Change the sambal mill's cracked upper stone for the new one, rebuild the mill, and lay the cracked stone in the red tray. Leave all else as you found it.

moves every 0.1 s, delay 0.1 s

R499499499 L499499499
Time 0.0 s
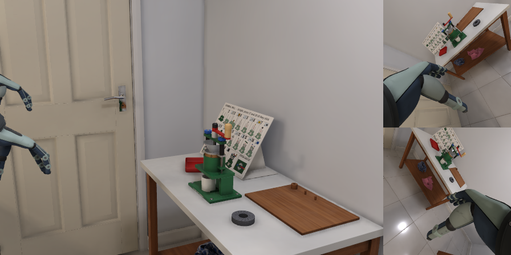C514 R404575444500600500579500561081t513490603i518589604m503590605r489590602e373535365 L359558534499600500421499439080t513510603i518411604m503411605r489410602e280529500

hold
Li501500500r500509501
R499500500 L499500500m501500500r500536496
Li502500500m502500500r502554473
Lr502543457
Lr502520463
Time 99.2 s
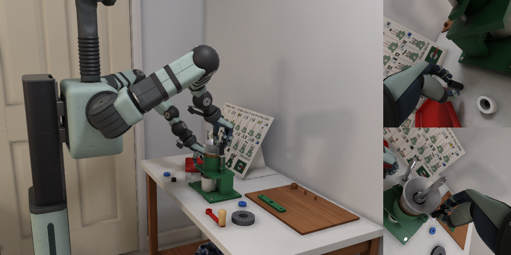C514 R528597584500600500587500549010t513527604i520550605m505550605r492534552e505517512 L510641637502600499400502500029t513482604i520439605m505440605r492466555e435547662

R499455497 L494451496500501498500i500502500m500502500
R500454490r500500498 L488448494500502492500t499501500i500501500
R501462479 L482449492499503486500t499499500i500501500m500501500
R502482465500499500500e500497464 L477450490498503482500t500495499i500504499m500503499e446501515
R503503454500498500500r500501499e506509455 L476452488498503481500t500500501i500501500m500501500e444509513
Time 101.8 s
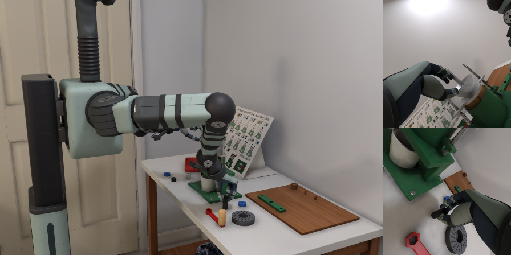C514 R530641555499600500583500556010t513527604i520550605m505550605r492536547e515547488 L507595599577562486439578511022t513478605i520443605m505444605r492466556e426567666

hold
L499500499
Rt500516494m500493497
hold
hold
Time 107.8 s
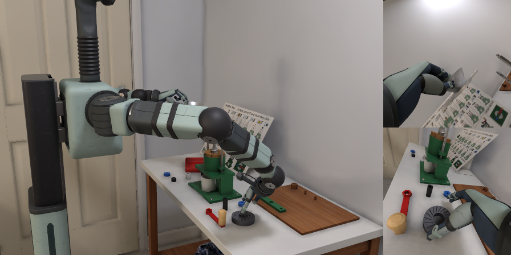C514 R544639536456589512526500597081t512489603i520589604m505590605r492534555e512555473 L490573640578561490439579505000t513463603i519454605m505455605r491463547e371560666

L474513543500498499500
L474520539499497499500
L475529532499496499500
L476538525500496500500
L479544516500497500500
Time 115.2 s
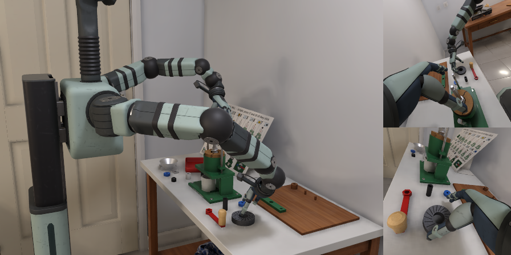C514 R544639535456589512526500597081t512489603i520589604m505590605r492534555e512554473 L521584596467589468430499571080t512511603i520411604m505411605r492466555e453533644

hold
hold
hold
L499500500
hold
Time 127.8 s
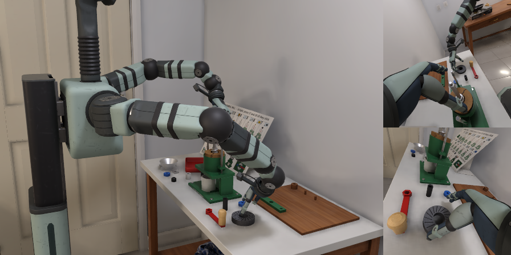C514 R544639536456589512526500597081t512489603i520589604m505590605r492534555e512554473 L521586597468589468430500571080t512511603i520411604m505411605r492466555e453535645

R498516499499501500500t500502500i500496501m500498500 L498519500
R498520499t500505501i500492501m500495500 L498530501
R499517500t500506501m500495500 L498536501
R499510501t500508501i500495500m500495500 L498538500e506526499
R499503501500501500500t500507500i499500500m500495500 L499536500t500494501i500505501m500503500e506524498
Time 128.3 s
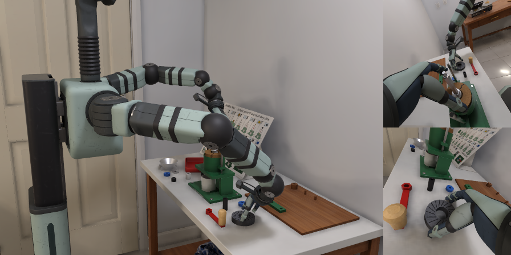C514 R543647535456589512527501596078t512494604i520582605m505586605r492534555e512559475 L521597597467589468430500571080t512511603i520411604m505411605r492466555e454541646

R498500500500500500500t500501500i499500500m500495500 L499530500t500491501i500509501m500506500e505517497
R499499500501499500500m500495500 L498522500t500492501e503511497
Rt500507501i500496501m500497500 L498511500t500494500i500506500m500506500e503509498
Rt500517501i500493501m500495500r500500498 L498504500500501500500t500499500m500506500e504505497
Rt500524501i500489501m500492500 L498501500500500500500t500497501i500503501m500502501e502502498
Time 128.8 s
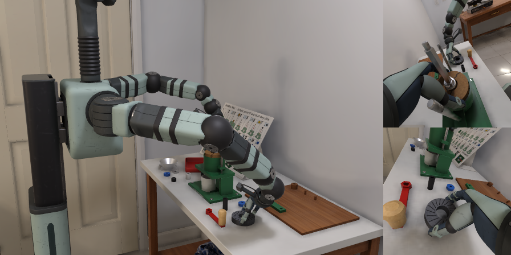C514 R544648535456589512527500596074t513495604i520582605m505582605r492534555e512560476 L521611597468589468430500571074t513504604i520418605m505416605r492466555e455549646

Rm500490500r500500497 Lt500490501i499506501m500504501r500500499
Lt500481501i499509501m500507500r500500497
Ri499489501r500500498 Lt501477501i499512501m500510500
Rr500500498
Rr500500498 Lm500511500r500500498
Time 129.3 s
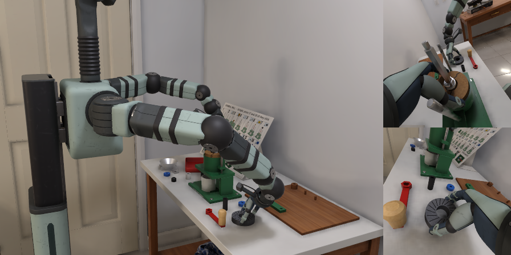C514 R543648535456589512527500596071t513498604i521581605m505582605r492534552e512560476 L521611597468589468430501571071t512502604i520419605m505418605r492466553e455549646

Lr500500498
Rr500500498 Lr500500498
hold
Lr500500498
R499493500r500501499 L498495500
R498482500 L498485500
R498467500 L498470500r500499498
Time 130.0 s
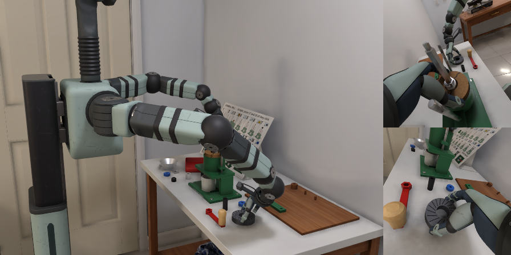C514 R544646535456589512527500596071t512498604i521581605m505582605r492534548e512560476 L521610597467589468430500571070t512502605i521421605m505417605r492466549e455549646

R498453500 L498457500t501480500i499505501m500513500
R499446501500499500500m501490500r500501499e495472489 L497448500
R499443501499497500500e495473494 L498445500
R499443501499496500500 L498445501i499506500r500499499
R499442501500495500500 L497446504
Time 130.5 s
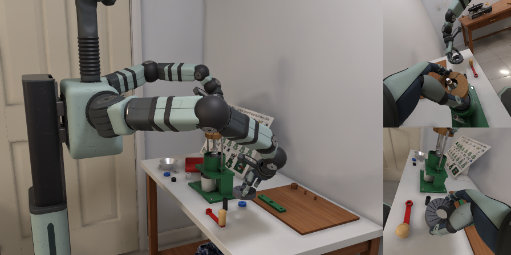C514 R543621535456589511524500597071t512498604i521581605m505582605r492536547e510546469 L521586597468589468430500571067t513500605i520424606m504416605r492465547e453537646

R498443501500495500500 L491458516500497500500
R498442503500495500500 L483477532500492500500
R497442507500495500500t503522500i498489501m500490500r500501500 L475494546499489500500e469505530
R494444514499494500500 L473501551499488500500e467511531
R491449523499494500500 L474503551500488500500e467508526
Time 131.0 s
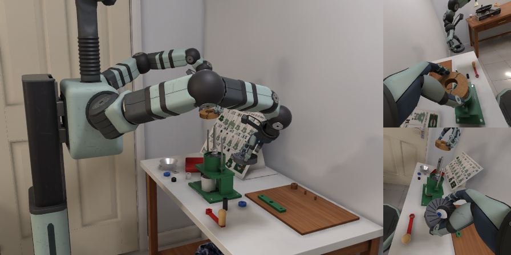C514 R543592537455589507516500599071t512498604i520581605m505582605r492536547e506531469 L514573611472589464422500563067t513500605i520423606m504416605r492464547e443529652

R488456532500494501500 L475503549500489500500
R485466539500494501500 L475503547500489500500
R483477546500494500500 L475503547500489500500
R481486550500494500500 L475503548500489500500
R480492553500495500500 L475503549500488500500t499480500m502514499r500499500
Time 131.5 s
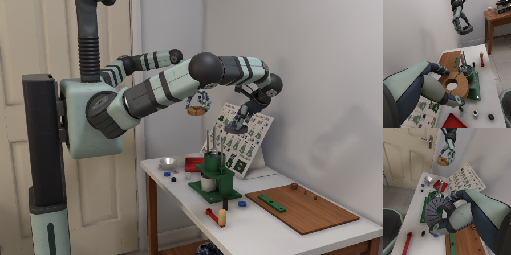C514 R536573557455589501505501600071t513498604i520582605m505582605r492537547e506521481 L502575637480589459411500545067t513500605i520423606m504416605r492464547e424533664

R480495553501496500500t500521500 L476503548500488500500
R480497552501496500500 L475503547501489500500
R480497551501495500500 L475503547501489500500
R480497551501495500500 L475503547500488500500e487505503
R483504544500496500500 L476506546500488500500
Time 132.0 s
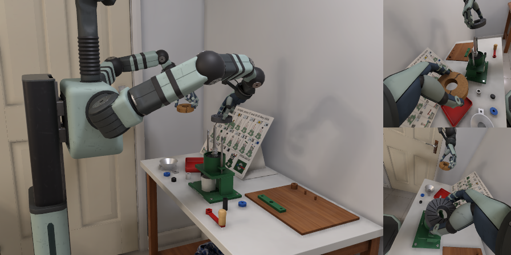C514 R526572585454589497495501600071t512498604i520582605m505582605r492537547e509521501 L490577663489589456403500525067t511500605i520424606m505416605r492463547e410534668

R488516532 L476511545500487500500
R493527517501499500500 L478518541501486500500t502480500
R497535504 L480528535501485500500
R499538498 L484537528500485501500
R499539497 L488544520500485500500
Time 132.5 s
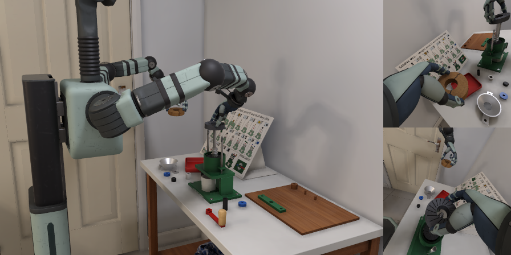C514 R522584598454589496492501600071t512498604i520582605m505582605r492537547e510528514 L479588686501589454400501499067t512500605i520424606m505416605r492463547e401540670

R499535498 L492548512501486500500
R499530498e505521506 L495551506501487500500
R499519499 L497551501500488500500
R500508498 L498552498500488499500
L499551497500488499500
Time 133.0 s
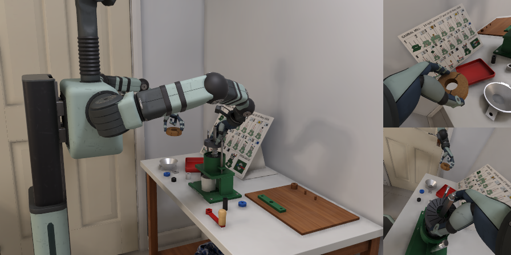C514 R522600598454589496492501600071t512498604i520582605m505582605r492537547e513537514 L476615691511589455403499475067t512500605i520424606m505416605r492463547e391552671

L499551498501489499500
L499547498501490500500
L500540497500493500500
L500531497500496499500
R499499498 L500525498
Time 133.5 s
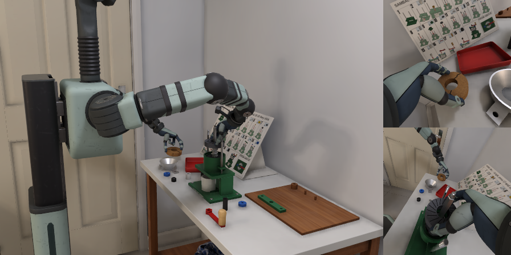C514 R522600597454589496492501600071t512498604i520582605m505582605r492537547e513537514 L476640691518589458409500460067t512500605i520424606m505416605r492463547e392559671

L499516499
L500507498
hold
hold
hold
hold
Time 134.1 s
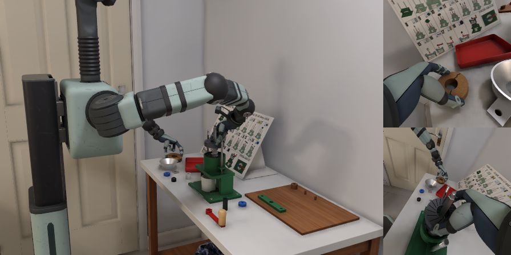C514 R522600597454589496492501600071t512498604i520582605m505582605r492537547e513537514 L476646691519589458409501459067t512500605i520424606m505416605r492463547e395562671

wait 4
R499498497 L500497498
hold
L500497498
hold
hold
R500500498500500498500 L498500500497499498500
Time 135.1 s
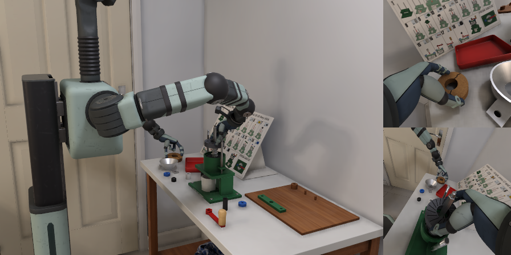C514 R522600597454589496492501600071t512498604i520582605m505582605r492537547e513537514 L477646690519589458409501459067t512500605i520424606m505416605r492463547e395562671

R500502497501500497500 L497502500495500495500
R500506497 L498503500494500494500
R499510498 L498503500494500494500t501485500i499504500m500511500
R499511499 Lt500495500i500501500m500504500
R499511498 L499499500499501498500t500501500i500499500m500499500
